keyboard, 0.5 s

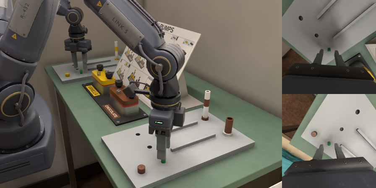R 51 398 535, 0 100 -1, 29 0 96, 37. L -285 399 1173, 0 100 0, 96 0 -29, 37. Base. Camera 439, 0 42 91, 100 1 0

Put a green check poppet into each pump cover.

R> f22 x7 L> f21 x7
